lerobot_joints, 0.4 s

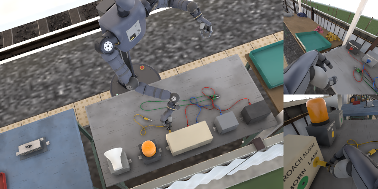R joints 37 5 -29 57 -35 -94 152, 651 -289 46, 62 -33 -71, -46 -89 1, 0, tips 14 43 124, 16 56 126, 7 44 64, -10 41 57, -22 41 51. L joints -11 46 25 131 52 -66 69, 471 350 262, 44 -61 -66, -81 -58 0, 13, tips 15 -27 124, 15 -67 125, 7 -44 74, -10 -40 66, -21 -39 60. Torso joints 779. Base. Camera 998 -743 1930, -32 26 -91, 76 65 -9
{"right_j1.pos": 37.1, "right_j2.pos": 4.6, "right_j3.pos": -28.7, "right_j4.pos": 57.3, "right_j5.pos": -34.8, "right_j6.pos": -94.5, "right_j7.pos": 152.1, "right_grip.pos": 0, "right_thumb_x.pos": 13.7, "right_thumb_y.pos": 43.0, "right_thumb_z.pos": 123.8, "right_index_x.pos": 16.4, "right_index_y.pos": 55.7, "right_index_z.pos": 126.5, "right_middle_x.pos": 6.5, "right_middle_y.pos": 43.9, "right_middle_z.pos": 63.7, "right_ring_x.pos": -10.0, "right_ring_y.pos": 40.7, "right_ring_z.pos": 56.7, "right_little_x.pos": -21.6, "right_little_y.pos": 41.2, "right_little_z.pos": 51.3, "left_j1.pos": -10.9, "left_j2.pos": 46.1, "left_j3.pos": 25.4, "left_j4.pos": 131.2, "left_j5.pos": 51.8, "left_j6.pos": -65.8, "left_j7.pos": 69.1, "left_grip.pos": 13, "left_thumb_x.pos": 15.0, "left_thumb_y.pos": -27.5, "left_thumb_z.pos": 124.3, "left_index_x.pos": 15.2, "left_index_y.pos": -66.8, "left_index_z.pos": 125.2, "left_middle_x.pos": 6.5, "left_middle_y.pos": -43.8, "left_middle_z.pos": 73.6, "left_ring_x.pos": -9.7, "left_ring_y.pos": -40.0, "left_ring_z.pos": 66.0, "left_little_x.pos": -20.9, "left_little_y.pos": -38.7, "left_little_z.pos": 59.9, "t1.pos": 778.9, "forward.pos": 0.0, "left.pos": 0.0, "turn_left.pos": 0.0}

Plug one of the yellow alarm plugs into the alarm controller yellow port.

{"right_j1.pos": 39.4, "right_j2.pos": 4.9, "right_j3.pos": -27.9, "right_j4.pos": 52.6, "right_j5.pos": -34.0, "right_j6.pos": -90.9, "right_j7.pos": 152.6, "right_grip.pos": 0, "right_thumb_x.pos": 17.0, "right_thumb_y.pos": 62.3, "right_thumb_z.pos": 115.1, "right_index_x.pos": 20.1, "right_index_y.pos": 31.7, "right_index_z.pos": 116.2, "right_middle_x.pos": 6.5, "right_middle_y.pos": 44.9, "right_middle_z.pos": 62.7, "right_ring_x.pos": -10.0, "right_ring_y.pos": 42.7, "right_ring_z.pos": 55.8, "right_little_x.pos": -21.3, "right_little_y.pos": 41.3, "right_little_z.pos": 50.9, "left_j1.pos": -8.4, "left_j2.pos": 46.8, "left_j3.pos": 21.9, "left_j4.pos": 131.3, "left_j5.pos": 49.5, "left_j6.pos": -66.6, "left_j7.pos": 71.3, "left_grip.pos": 13, "left_thumb_x.pos": 15.0, "left_thumb_y.pos": -27.6, "left_thumb_z.pos": 124.3, "left_index_x.pos": 14.7, "left_index_y.pos": -67.3, "left_index_z.pos": 125.2, "left_middle_x.pos": 6.5, "left_middle_y.pos": -43.9, "left_middle_z.pos": 73.8, "left_ring_x.pos": -9.8, "left_ring_y.pos": -40.3, "left_ring_z.pos": 65.2, "left_little_x.pos": -20.7, "left_little_y.pos": -38.6, "left_little_z.pos": 60.0, "t1.pos": 779.1, "forward.pos": -0.1, "left.pos": 0.0, "turn_left.pos": 0.0}
